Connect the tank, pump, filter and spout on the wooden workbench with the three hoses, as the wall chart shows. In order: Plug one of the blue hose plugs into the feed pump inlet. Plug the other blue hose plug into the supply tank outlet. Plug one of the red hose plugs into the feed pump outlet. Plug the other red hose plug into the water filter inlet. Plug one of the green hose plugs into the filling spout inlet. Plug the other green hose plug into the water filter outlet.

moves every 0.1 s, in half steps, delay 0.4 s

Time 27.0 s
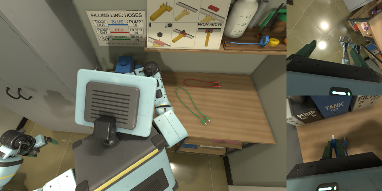C558 R433733403506587549599500488015e501661394 L345699293500600500587500550110e326669222

hold
hold
hold
hold
hold
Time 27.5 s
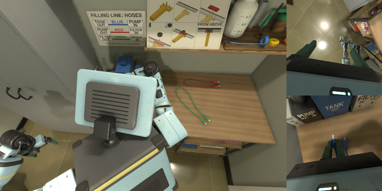C558 R433733403506587549599500488015e501661394 L345699293500600500587500550110e326669222

hold
hold
hold
hold
hold
hold
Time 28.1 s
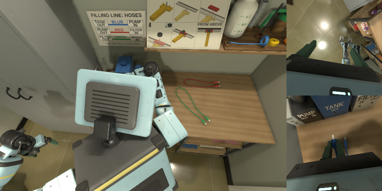C558 R433733403506587549599500488015e501661394 L345699293500600500587500550110e326669222

R479520525
R458540549
R452550556
R452546556
R461540552
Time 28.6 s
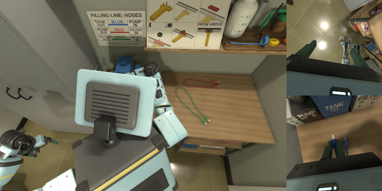C558 R433733403506587549599500488015e501661394 L345699293500600500587500550110e326669222

R468534547500498502500
R475528543
R481520535
R490510521
hold
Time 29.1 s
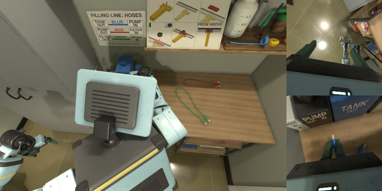C558 R421745418506587548599500488015e489672392 L345699293500600500587500550110e326669222

hold
hold
hold
R507500511
R513500522
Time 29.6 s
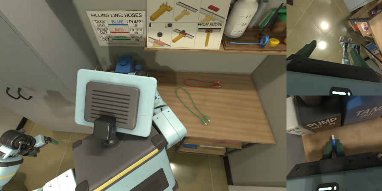C558 R418749424505587548599500489015e487674391 L345699293500600500587500550110e326669222

R514500524
R506500519
R502500518
R502500518
R503500522
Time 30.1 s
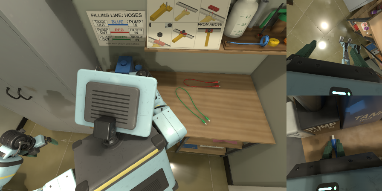C558 R420749427506587548599500488015e489674392 L345699293500600500587500550110e326669222

R503500524
R501498520
hold
hold
R500498518504500501500
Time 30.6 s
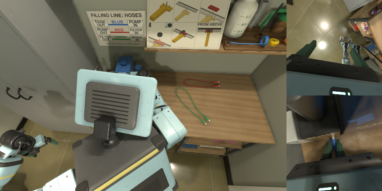C558 R420749431506588548599500488015e489675392 L345699292500600500587500550110e326669222

R502498526
R501500533506500501500
R503500538
hold
hold
hold
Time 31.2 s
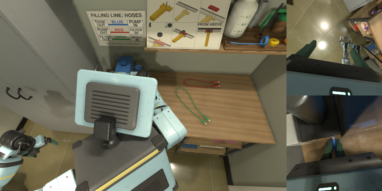C558 R421749433506588547599499488015e489675392 L345699292500600501587500550110e326669222

R501498522
R499498515504500501500
R499498504502500501500
R498498499500498502500
R497498497
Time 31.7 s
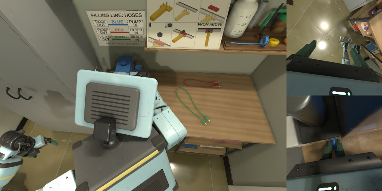C558 R421749434506588547599499488015e488676391 L346699292500600501587500550110e326669222

hold
R497498497500500500500
hold
R497498497500500500515
hold
